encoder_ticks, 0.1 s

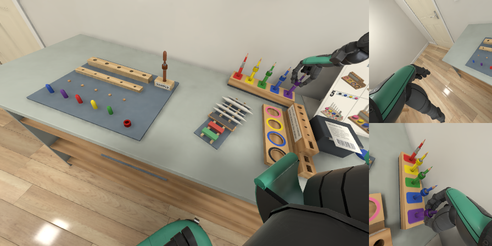R joints 115 108 -92 68 97 -63 -38, 339 -769 914, -3 -13 -99, 99 -15 -1, 15, tips 14 31 124, 24 61 126, 6 62 125, -10 40 65, -21 39 58. L joints 147 48 -79 82 84 -114 45, 484 287 1290, 0 0 -100, -95 -30 0, 96, tips 15 12 123, 21 -106 124, 4 -106 125, -13 -107 122, -28 -104 102. Torso joints 172. Base. Head -32 39. Camera 164 -46 1211, 50 -42 -76, -52 -84 12
3356,3277,1005,2818,3155,1326,1621,15,14,31,124,24,61,126,6,62,125,-10,40,65,-21,39,58,3726,2600,1150,2975,3005,749,2558,96,15,12,123,21,-106,124,4,-106,125,-13,-107,122,-28,-104,102,172,0,0,2048,1679,2493

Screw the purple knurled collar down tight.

3287,3305,1035,2950,2928,1370,2061,0,17,42,121,23,55,124,6,56,123,-10,40,62,-20,39,56,3725,2600,1150,2976,3005,749,2558,96,15,12,123,21,-106,124,4,-106,125,-13,-107,122,-28,-104,102,173,0,0,2048,1679,2492
